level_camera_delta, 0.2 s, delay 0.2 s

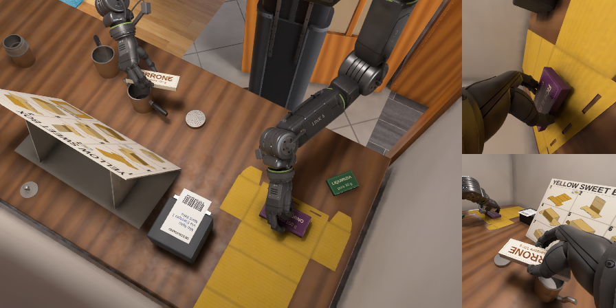R -188 849 610, 53 82 -21, -17 -14 -98, 37, tips 12 16 104, 19 65 105, 6 65 105, -8 36 47, -18 35 42. L 162 950 265, 50 82 -28, 49 1 87, 53, tips 14 -7 104, 20 -72 105, 6 -72 105, -8 -35 47, -18 -35 42. Base. Camera 1758, 2 91 42, 100 -3 0

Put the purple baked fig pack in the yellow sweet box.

R500500500500500500485t502521495i499488498m499491497r500499500l500499501 L500511499500500500502t500501500i500499500m500499500r500500500l500500500 B500500500
